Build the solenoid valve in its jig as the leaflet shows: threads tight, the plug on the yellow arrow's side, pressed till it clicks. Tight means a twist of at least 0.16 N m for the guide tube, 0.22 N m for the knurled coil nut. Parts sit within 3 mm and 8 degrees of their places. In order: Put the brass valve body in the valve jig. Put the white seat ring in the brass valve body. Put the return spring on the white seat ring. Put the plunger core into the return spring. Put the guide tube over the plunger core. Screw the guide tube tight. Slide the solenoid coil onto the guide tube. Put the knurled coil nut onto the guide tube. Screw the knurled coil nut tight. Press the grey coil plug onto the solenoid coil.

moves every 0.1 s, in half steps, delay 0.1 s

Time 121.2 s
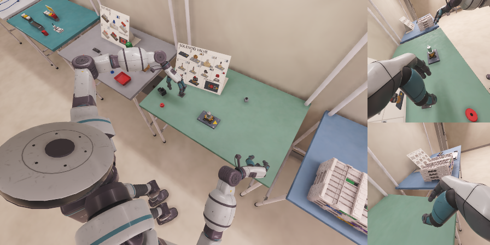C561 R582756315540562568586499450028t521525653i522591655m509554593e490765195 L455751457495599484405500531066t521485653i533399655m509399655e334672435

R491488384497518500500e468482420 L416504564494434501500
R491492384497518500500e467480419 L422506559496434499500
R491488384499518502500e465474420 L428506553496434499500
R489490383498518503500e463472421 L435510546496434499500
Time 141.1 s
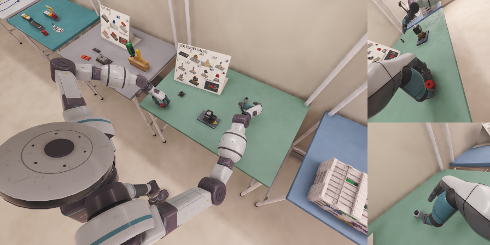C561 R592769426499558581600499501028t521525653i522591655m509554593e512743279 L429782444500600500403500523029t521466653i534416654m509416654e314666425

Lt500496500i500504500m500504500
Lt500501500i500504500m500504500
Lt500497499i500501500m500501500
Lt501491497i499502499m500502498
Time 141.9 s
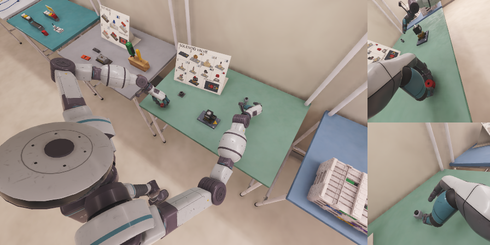C561 R592769426499558581600499501028t521525653i522591655m509554593e512743279 L429782444500600500403500523023t521462653i533419654m509418654e314666425

hold
hold
L501484498500496500500
L508464496498492499500
L533446487500486500500
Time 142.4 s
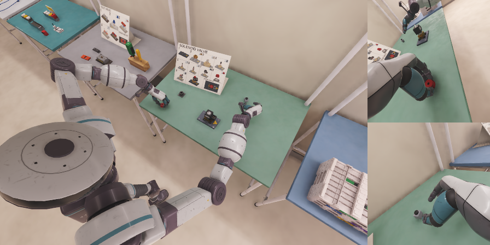C561 R592769426499558581600499501028t521525653i522591655m509554593e512743279 L429780444500600500402500521023t521462653i533419654m509418655e313665424

L556440477500480500500
L564450473500474500500
L560466475500468500500
L557474476500466497500
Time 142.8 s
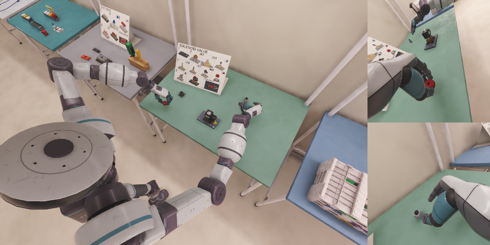C561 R592769426499558581600499501028t521525653i522591655m509554593e512743279 L440769440500600499400500505023t521462653i533419654m509418655e315665426

L558472474500464497500
L566470470501464498500
L576470467501462498500
L588468464501460498500
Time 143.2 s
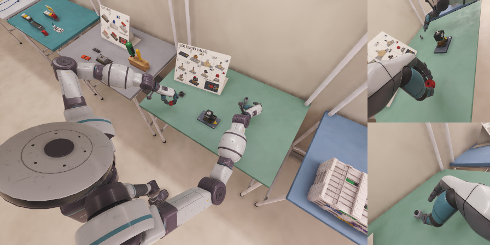C561 R592769426499558581600499501028t521525653i522591655m509554593e512743279 L453763434501600499402501479023t521462653i533419654m509418655e322668430

L602466460501458498500
L611464454501456498500
L612464453500454500500e633538544
L613464451502452501500e649534542
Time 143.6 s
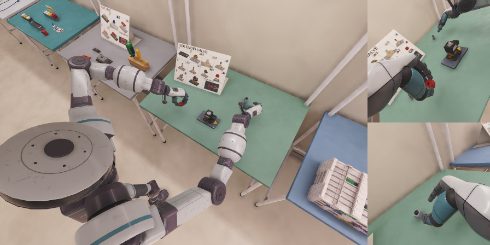C561 R592769426499558581600499501028t521525653i522591655m509554593e512743279 L474756425502600499414501449023t521462653i533419654m509418655e344676439

L613464451503452500500
L610472449502448501500
L609474453502444501500
L604482454503446502500e686532492
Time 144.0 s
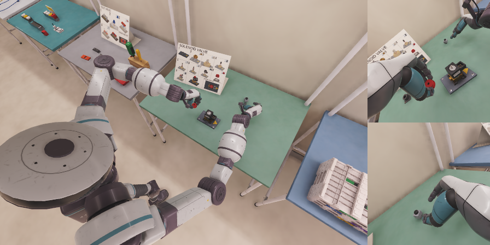C561 R592769426499558581600499501028t521525653i522591655m509554593e512743279 L498749415503600500439501421023t521462653i533419654m509418655e379684443

L595496455503454502500t502488497m499508497e670526479
L575512465503466502500
L543528480503478502500
L516530492502488501500
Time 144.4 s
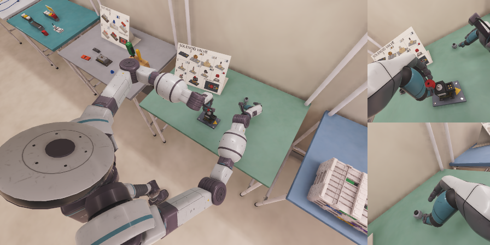C561 R592769426499558581600499501028t521525653i522591655m509554593e512743279 L516748407502600501465502406023t522462653i533419654m509419654e406690439

L501516498
L498504499500498500500
hold
hold
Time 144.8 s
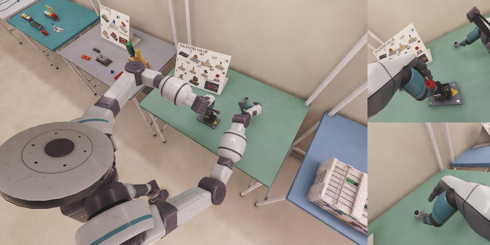C561 R592769426499558581600499501028t521525653i522591655m509554593e512743279 L517752407502600502469502405023t522462653i533419654m508419654e408691438

hold
hold
hold
L500500500502500501500
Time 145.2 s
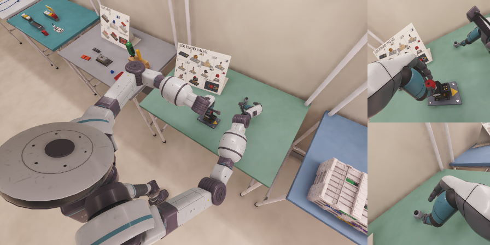C561 R592769426499558581600499501028t521525653i522591655m509554593e512743279 L517752407502600502469502405023t522462653i533419654m508419654e408691438

L503504500504500505500
L503506500505500506500
L503508500
L502508501
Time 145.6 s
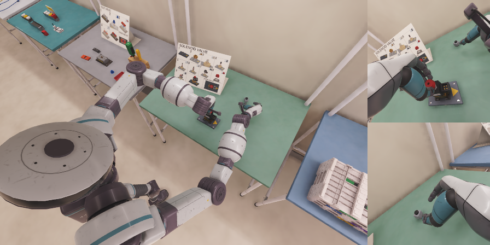C561 R592769426499558581600499501028t521525653i522591655m509554593e512743279 L517753407499600504469504405023t522462653i533419654m508419654e410692437

L499508502
L497506500
L500508500
L501510498
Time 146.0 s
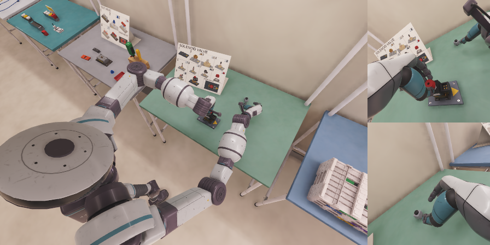C561 R592769426499558581600499501028t521525653i522591655m509554593e512743279 L517754407499600504469504405023t522462653i533419654m508419654e410692437

L500512500
L500510500t501489497
L500508500
L500506500
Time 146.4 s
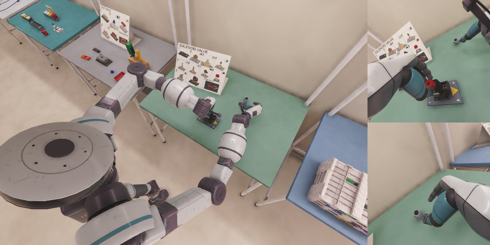C561 R592769426499558581600499501028t521525653i522591655m509554593e512743279 L517756407499600504469504405023t522462653i533419654m508419654e410693437

L500506500
hold
hold
hold
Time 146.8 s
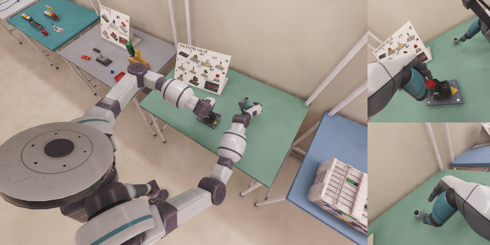C561 R592769426499558581600499501028t521525653i522591655m509554593e512743279 L517757407499600505469504405023t522462653i533419654m508419654e410694437

L500502500493540500500e455480516
L500502503490578500500
L496502505493594500500e399466526
L498500503494594498500
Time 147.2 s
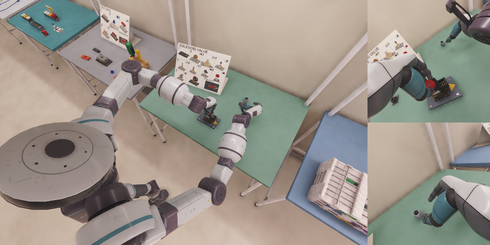C561 R592769426499558581600499501028t521525653i522591655m509554593e512743279 L517757407499600501431500427023t521463653i533420654m508419654e397689441

L500500503496590499500
L500500503497586498500e440472509
L499500502497578498500
L499500502497568498500e480458507
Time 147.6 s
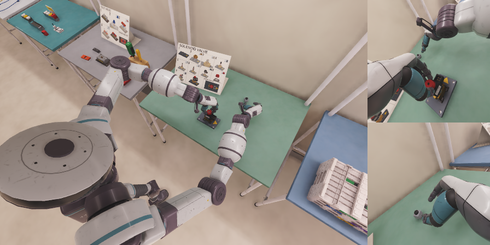C561 R592769426499558581600499501028t521525653i522591655m509554593e512743279 L517757408499600501402499482023t522463653i533420654m508419654e385683443

L500500503496562499500e498448506
L502500501497560500500t500488497i500505499m500507497e508454503
L502500501497558500500
L502498501497556500500
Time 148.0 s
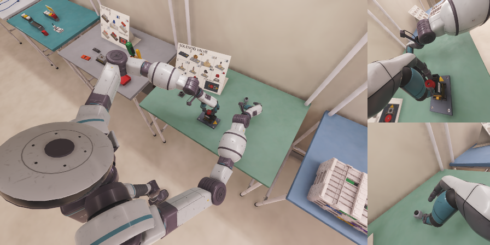C561 R592769426499558581600499501028t521525653i522591655m509554593e512743279 L517757408500600501403499526023t522463653i534420654m508419654e386674444

L502500501497558500500e521506499
L502500501497560500500
L502498501499564502500
L503498500500570500500
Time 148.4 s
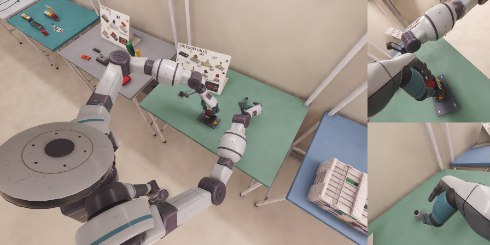C561 R592769426499558581600499501028t521525653i522591655m509554593e512743279 L517757408500600500424500565023t522463653i534420654m508419654e391677443

L501500498500580500500e564522489
L500500500499588502500
L501500498500592503500e594514479
L501500498500594503500
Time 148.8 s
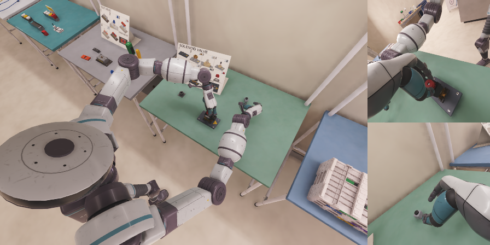C561 R592769426499558581600499501028t521525653i522591655m509554593e512743279 L517757408502600500476501597023t521463653i534420654m508419654e406682440

L501500498500594503500e602502470
L501500498502594504500
L501500498502596504500
L500500497502596504500e588490464
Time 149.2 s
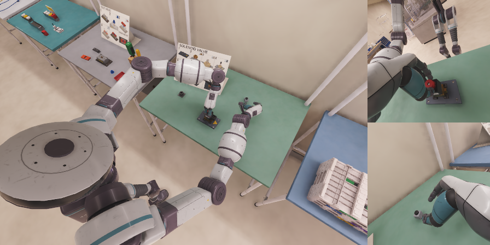C561 R592769426499558581600499501028t521525653i522591655m509554593e512743279 L518757408502600498544501590023t521463653i534420654m508419654e425683434

L500500497505594504500
L498498499505580504500
L498498499503546502500
hold
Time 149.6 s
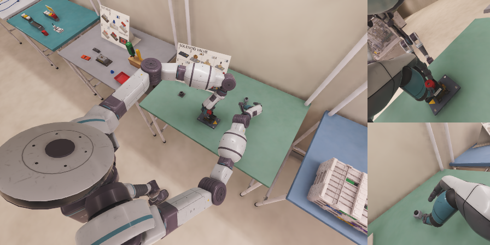C561 R592769426499558581600499501028t521525653i522591655m509554593e512743279 L518757408501600499584500554023t522463653i534420654m508419654e436681429

hold
hold
Lt500493498i499503499m500504498
Lt500499500i500501500m500501500
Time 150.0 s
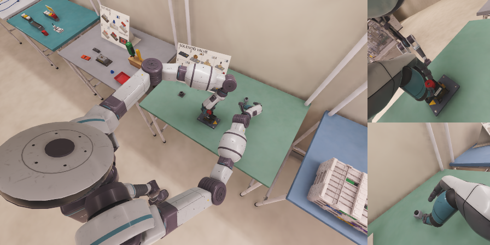C561 R592769426499558581600499501028t521525653i522591655m509554593e512743279 L518757408500600499584500554023t521463653i534420654m508419654e436681429

L499500502502486501500t500501500i500499500m500499500
L499500502500450500500e475502513
L497500500500420500500t501500500i500498500m500498500
L497498500500408500500t501500500m500498500e430508532
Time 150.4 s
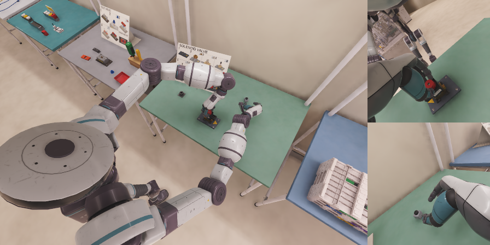C561 R592769426499558581600499501028t521525653i522591655m509554593e512743279 L518757408500600501563500578027t521466653i534418654m508418654e431681431

L497500500498406499500t501503500i500496500m500496500
L499500502498404499500i500498500m500498500e410504534
L499498502498404496500
L500496500498406496500t500502500e398492530
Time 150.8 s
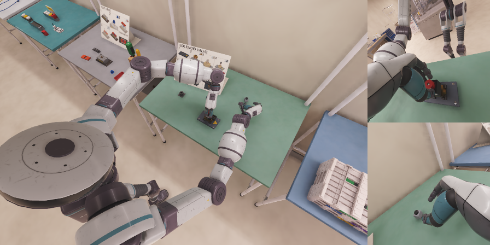C561 R592769426499558581600499501028t521525653i522591655m509554593e512743279 L518757408499600501498499600032t522468653i534416654m508415654e414682438

L497500500498406496500i500499500m501499500
L497500500498408496500e406484521
L498498499498412496500m501499501
L500496500498424496500e436472511
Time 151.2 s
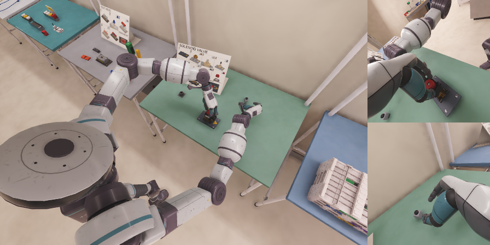C561 R592768426499558581600499501028t521525653i522591655m509554593e512742279 L517757408499600500436499577034t521470653i534415654m509415654e396679442

L498500499500432497500i500499500e453464509
L500500500500438497500
L501500498500442497500
L498498499501444498500
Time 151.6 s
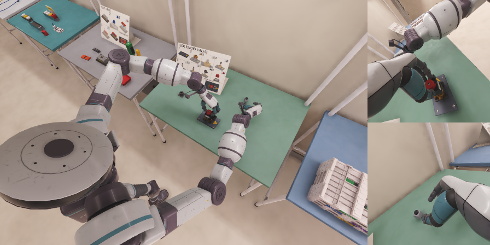C561 R592769426499558581600499501028t521525653i522591655m509554593e512743279 L517757408499600499408499540035t521470653i534414654m509414655e388672444

L500498497501444498500e482504501
L500500497501442498500e480534500
L498502499501438498500e485558496
L500500500504434498500e494562495
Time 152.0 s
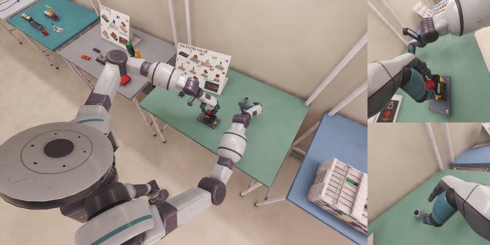C561 R592769426499558581600499501028t521525653i522591655m509554593e512743279 L517757408499600499400499498035t521470653i534414654m509414655e385678444

L502498501504426498500
L503498500503420500500t500499500m500501500
L503498500503414500500i500499501
L504500498503408500500t500495499i499501500m500503499
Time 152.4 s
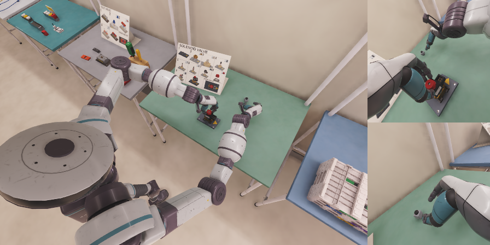C561 R592769426499558581600499501028t521525653i522591655m509554593e512743279 L517757408500600498418499443034t521469653i534414654m509415655e390686442

L501500498504406501500t500498500i500501500m500502500e587530482
L503498500504406501500t500497500i500505500m500503500
L502498497504432501500t500501500m500505500
Lt500501500i500505500m500505500
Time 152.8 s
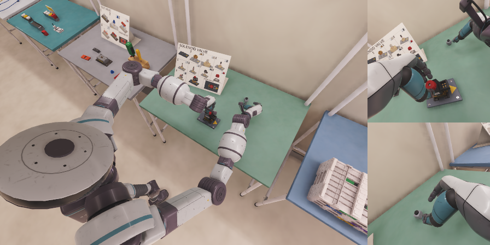C561 R592769426499558581600499501028t521525653i522591655m509554593e512743279 L517757408501600499466499406029t521467653i534417655m509419655e406693438

L500500500503494502500i500506500m500505500
Li500506500m499500500
Li500505500m500499500
Lt501496499i499502499m500503499
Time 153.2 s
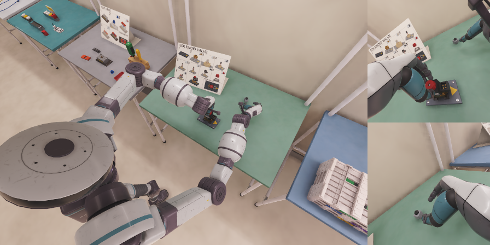C561 R592769426499558581600499501028t521525653i522591655m509554593e512743279 L517757408500600500469500405027t521468653i534422655m509420655e408693438

Lt501491498i499504498m500506498
Lt501486497i499506498m499508497
L500500500500528500500i499507498e475484509
L500500500500566500500
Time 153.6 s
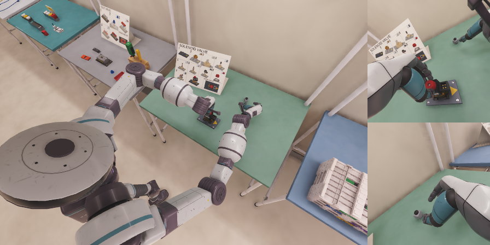C561 R592769426499558581600499501028t521525653i522591655m509554593e512743279 L518757408500600500462500408023t521466653i534423654m508422654e406692438

L497500500500588500500
L497500500498594499500t501487497m500508497e413470518
L497500500496590499500
L497500500496586499500
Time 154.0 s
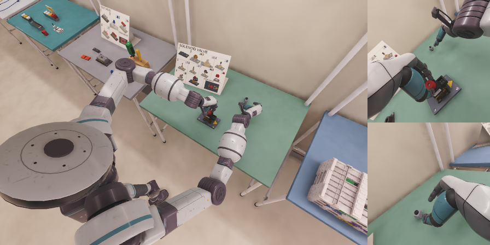C561 R592769426499558581600499501028t521525653i522591655m509554593e512743279 L517757408499600501413499450023t522465653i534422654m508422654e390686442

L497500500497580498500t500488497e454474507
L497500500497572498500e474460508
L497500500497566500500e492448507
L499500502497562500500e505452504
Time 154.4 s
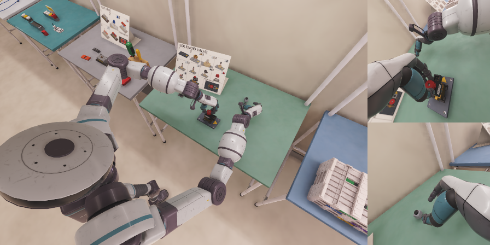C561 R592769426499558581600499501028t521525653i522591655m509554593e512743279 L517757408499600501400499502023t522465653i534422654m508422654e385678444

L499500502497558500500
L498500503497556500500e513488500
L498500503497558500500
L500500503497560500500
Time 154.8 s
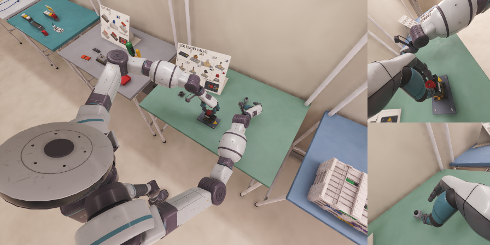C561 R592769426499558581600499501028t521525653i522591655m509554593e512743279 L517757408500600501410500544023t521465653i534422654m508422655e388675444

L499500502499564502500
L499500502499568502500
L499500502499578502500e560520491
L500500500499586502500
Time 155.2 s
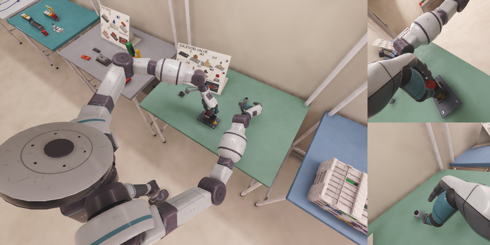C561 R592769426499558581600499501028t521525653i522591655m509554593e512743279 L517757408501600500443501582023t521465653i534422654m508422655e396680442

L502500501500590503500
L502500501500594503500e598508474
L500500500500594503500
L502500501502594504500e598496467
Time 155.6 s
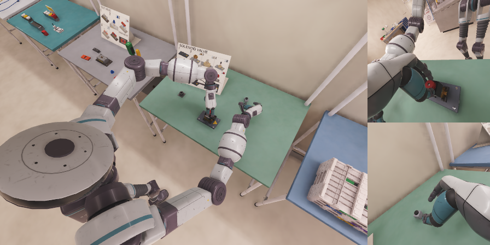C561 R592769426499558581600499501028t521525653i522591655m509554593e512743279 L518757408502600499508501600023t521465653i534422655m508422655e415683438

L500500500503594502500
L500500500503594502500e588490464
L502500501505594504500t499488497
L502500501505586504500
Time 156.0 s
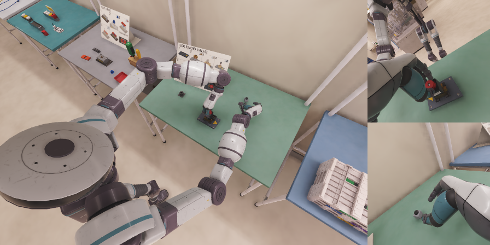C561 R592768426499558581600499501028t521525653i522591655m509554593e512743279 L518757408502600498570500572023t522465653i534422654m508422655e432681431

L500500500503552502500
L502500501503518502500
hold
Lt498490498i499505499m500507498
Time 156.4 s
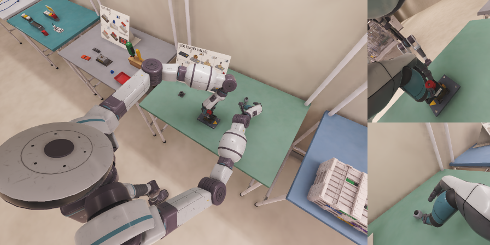C561 R592769426499558581600499501028t521525653i522591655m509554593e512743279 L518757408500600499584501554023t521465653i534422654m508422655e436681429

Lt499493498i499504499m500505498
Lt500498500i500501500m500502500
L499500502t501500500i500500499m500500499
Lt501501500i500499500m500499500
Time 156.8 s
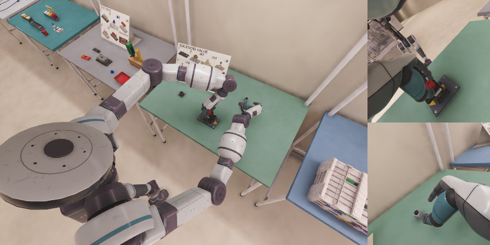C561 R592769426499558581600499501028t521525653i522591655m509554593e512743279 L518757408500600499584500554024t521466653i534421655m508421655e436681429

hold
Lt500501500i500499500m500499500
Lt500501500i500499500m500498500
Lt500501500
L500500500500492500500t500501500i500499500e498494503
L500500500500458500500t500503500i500495500m500496500e479500511
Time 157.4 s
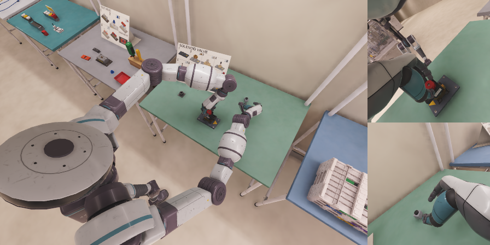C561 R592769426499558581600499501028t521525653i522591655m509554593e512743279 L517757408500600500583500556028t521468653i534420655m508419655e436681429

L502500501501424498500i500495500m500495500
L500500503500410500500t500501500e434510530
L496502502498406499500i500498500
L497500500498404499500e409504536
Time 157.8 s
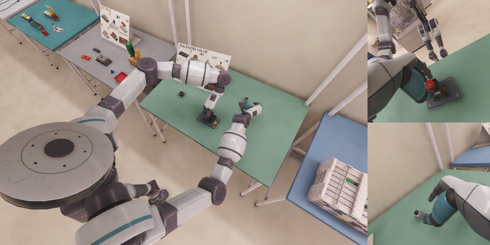C561 R592769426499558581600500501028t521525653i522591655m509554593e512743279 L518757408499600501536499593035t521470653i534415655m508414655e424683434

L499496502498404496500m501500500
L500496500498406496500e401494530
L497502500497406498500
L498500499498408496500e404486522
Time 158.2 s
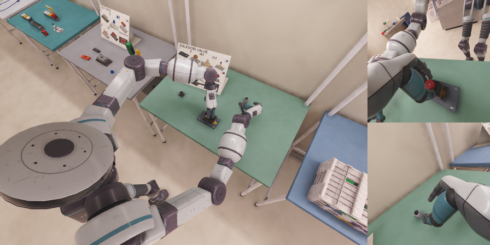C561 R592769426499558581600499501028t521525653i522591655m509554593e512743279 L518757408499600501468499595035t521470653i534414655m509414655e405681440

L498500499498412496500
L498498499498422496500
L500498500500430497500e450464509
L500500500501436498500
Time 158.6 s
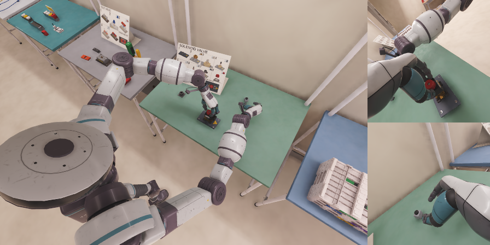C561 R592769426499558581600499501028t521525653i522591655m509554593e512743279 L517757408499600500420499560035t521470653i534414655m509414655e391676443

L501498498500440497500
L498502496500444497500
L498500499501446498500
L500500497501442498500e483526499
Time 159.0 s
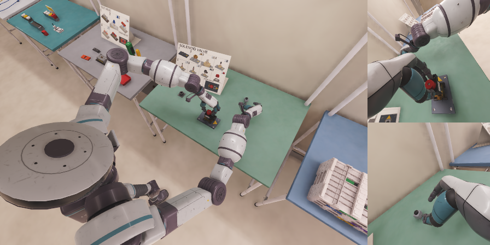C561 R592769426499558581600499501028t521525653i522591655m509554593e512743279 L517757408499600499403499522035t521470653i534414655m509414655e387672444

L501500498501438498500e482556497
L500502500501436498500e489568494
L500498500504430498500
L500500500504420498500
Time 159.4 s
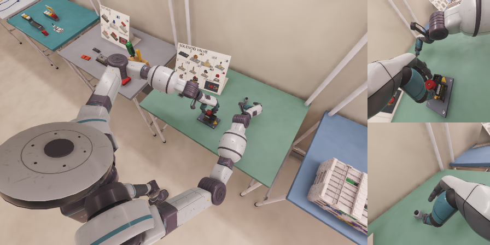C561 R592769426499558581600499501028t521525653i522591655m509554593e512743279 L517757408499600499403499475035t521470653i534414655m509414655e385683443

L503498500503412500500i500501500m500501500
L504500498503408500500t501496499i500502499m500503499
L504500498504408501500t500499500i500502500m500502500e586530483
L503500500503406502500t500501500i499500500m500501500
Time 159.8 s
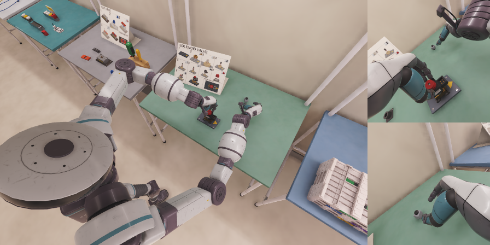C561 R592769426499558581600499501028t521525653i522591655m509554593e512743279 L517757408501600498439499421031t521468652i534416654m509416654e398690441

L501500498503426502500t500498500i500501500m499501500
L500502497505464504500t501492499i499504499m499504499
L498500499503490502500t501487498i500506499m499506498
Lt501488497
